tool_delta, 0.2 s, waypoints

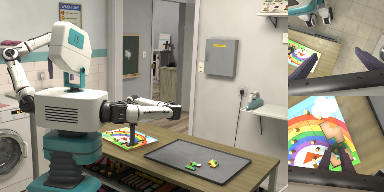R -58 666 1750, 0 100 0, 13 0 -99, 26. L -494 291 1818, 0 100 0, -97 0 26, 128. Base. Camera 697, 0 21 98, 100 -2 0

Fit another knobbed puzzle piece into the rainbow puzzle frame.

R501500487500500498500 L500500500 B500500500
